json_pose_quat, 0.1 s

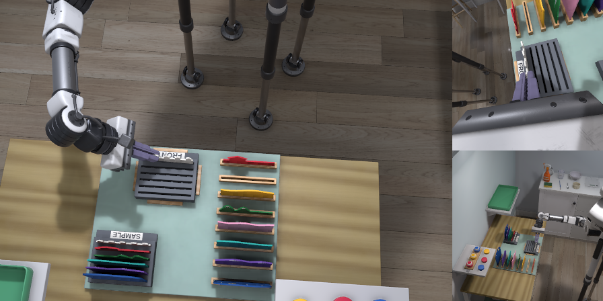R 642 138 80, -34 59 -73, 87 49 0, 3. Base. Camera 849 481 1234, -26 -17 -95, -55 84 0
{"arm": {"position": [0.642, 0.138, 0.080], "rotation": [0.316, -0.470, -0.804, -0.183], "gripper": 0.003}, "base": [0.000, 0.000, 0.000]}

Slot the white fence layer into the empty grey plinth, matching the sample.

{"arm": {"position": [0.642, 0.138, 0.075], "rotation": [0.318, -0.469, -0.803, -0.184], "gripper": 0.000}}
